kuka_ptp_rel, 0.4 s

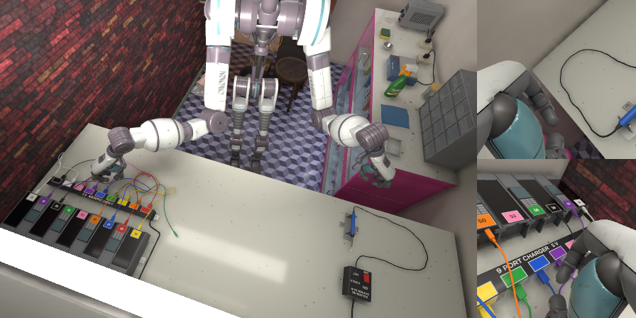R joints 44 -2 48 92 -39 -77 21, 636 -656 100, 10 2 -100, 26 -97 1, 8, tips 24 38 134, 26 78 136, 9 55 93. L joints 30 18 9 111 -15 -110 39, 620 483 200, 0 1 -100, -50 -87 -1, 3, tips 24 -41 133, 27 -75 135, 9 -55 93. Torso joints 568. Base. Camera 1072 -109 1102, -50 2 -86, -4 100 5

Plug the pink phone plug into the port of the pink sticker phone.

R: PTP_REL {A1 -12.52, A2 3.57, A3 2.81, A4 9.96, A5 30.15, A6 -5.73, A7 -29.09}
L: PTP_REL {A1 -0.09, A2 -0.02, A3 -0.04, A4 0.25, A5 -0.06, A6 -0.13, A7 0.00}
L: GRIP(2.6)
